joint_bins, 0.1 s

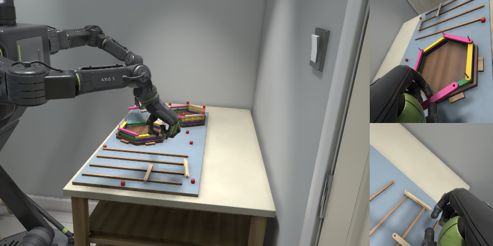R joints 85 35 -87 84 71 -64 43, 593 -135 140, -15 6 -99, 97 18 -13, 9, tips 18 30 106, 18 64 108, 7 44 74, -10 40 66, -22 39 60. L joints 97 79 -114 112 102 -39 -28, 419 297 91, 0 0 -100, -62 79 0, 2, tips 18 -34 106, 18 -58 108, 6 -44 67, -10 -42 60, -21 -41 54. Torso joints 432. Base. Camera 760 -1135 557, -9 94 -34, 99 11 5

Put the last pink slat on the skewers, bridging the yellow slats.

129 128 128 128 129 127 128 24 128 128 128 128 128 128 128 128 128 128 128 128 128 128 128 135 122 121 129 134 129 122 0 128 128 128 128 128 128 128 128 128 128 128 128 128 128 128 126 128 128 128
